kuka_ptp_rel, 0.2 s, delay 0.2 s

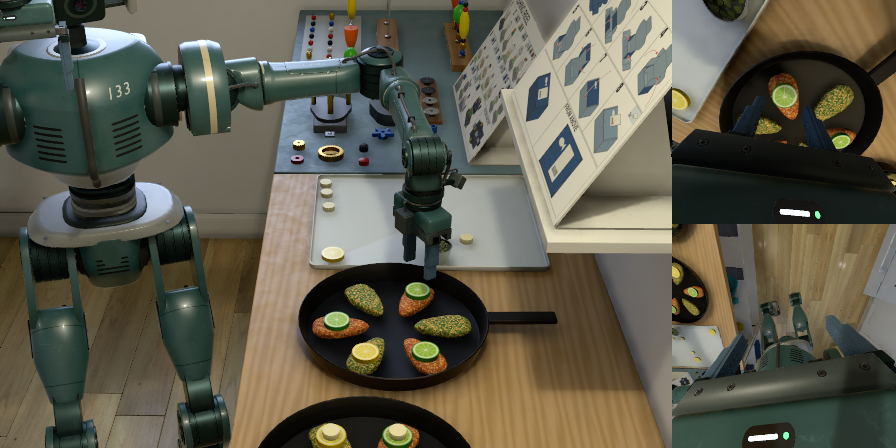R joints 159 15 -117 76 -27 105 -126, 345 -67 475, 0 0 -100, 0 -100 0, 110. L joints 20 91 -24 97 91 -86 111, 368 526 85, 1 0 -100, 97 25 1, 54. Torso joints 392. Base. Camera 1649 61 1014, -82 20 -53, 24 97 -1

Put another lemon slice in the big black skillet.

R: PTP_REL {A1 0.12, A2 0.08, A3 0.04, A4 0.14, A5 0.04, A6 -0.02, A7 0.08}
L: PTP_REL {A1 -0.05, A2 0.10, A3 -0.07, A4 0.17, A5 0.05, A6 0.17, A7 0.13}
SET_base({forward 15.7, left -9.2, turn_left 4.61})
